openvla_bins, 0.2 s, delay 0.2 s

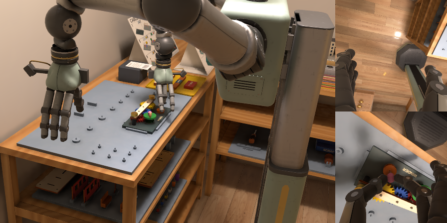R -26 -43 1774, -6 92 39, 29 39 -87, 10, tips 0 -15 145, 23 78 145, 0 12 146, -23 86 142. L -238 18 1041, -6 90 43, 21 -41 89, 126, tips 0 76 145, 23 -74 147, 0 -74 147, -23 -74 147. Base. Camera 806, 6 -90 -43

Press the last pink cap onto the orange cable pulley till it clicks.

128 128 128 128 128 128 0 128 128 128 128 128 128 128 128 128 128 128 128 128 128 128 128 128 128 255 128 128 128 128 128 128 128 128 128 128 128 128 128 128 128
